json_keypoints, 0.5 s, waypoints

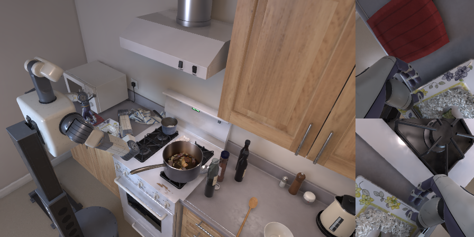R 460 31 979, -14 65 -75, 5 -75 -66, 16, tips 15 31 124, 23 62 126, 6 63 125, -10 40 66, -22 39 59. L 423 312 981, 5 -76 -64, 14 -63 76, 17, tips 15 -31 124, 24 -63 126, 7 -63 125, -10 -40 66, -22 -39 59. Base. Camera -294 -1100 2145, 62 49 -61, 64 -77 4
{"right": {"points": [476.6, -46.9, 1069.2, 458.7, 44.4, 991.2, 460.4, 17.1, 967.3], "thumb": [14.9, 31.1, 124.2], "index": [23.5, 62.4, 125.6], "middle": [5.8, 62.5, 125.3], "ring": [-10.3, 40.1, 66.1], "little": [-21.6, 39.2, 59.4]}, "left": {"points": [417.0, 403.3, 1058.4, 425.3, 300.1, 995.0, 420.2, 323.3, 967.1], "thumb": [15.1, -31.0, 124.3], "index": [24.0, -62.8, 125.7], "middle": [6.7, -62.5, 125.4], "ring": [-10.1, -39.8, 65.9], "little": [-21.6, -38.9, 59.2]}, "base": [0.0, 0.0, 0.000]}

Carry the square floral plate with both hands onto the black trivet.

{"right": {"points": [476.4, -50.9, 1081.2, 459.1, 41.7, 1004.6, 461.0, 14.7, 980.2], "thumb": [15.0, 31.1, 124.2], "middle": [5.0, 63.3, 125.1], "ring": [-10.3, 40.2, 66.5], "little": [-21.4, 39.3, 60.0]}, "left": {"points": [416.4, 404.7, 1067.7, 425.2, 301.2, 1004.8, 420.3, 324.5, 976.7], "thumb": [15.1, -31.7, 124.3], "index": [23.9, -62.6, 125.6], "middle": [6.7, -62.4, 125.5], "ring": [-10.4, -39.8, 65.2], "little": [-21.4, -38.8, 59.3]}, "base": [-0.1, -0.2, 0.000]}
